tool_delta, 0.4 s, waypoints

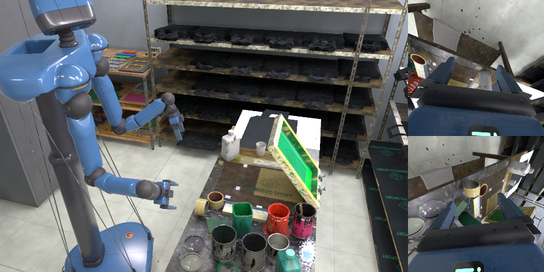R -161 1051 1161, 42 70 58, 8 -67 74, 94. L -157 1026 1660, 26 96 -7, 7 5 100, 94. Base. Camera 1255, -1 53 85, 100 2 0

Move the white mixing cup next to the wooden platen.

R467581491458495520500 L565607449487484511500
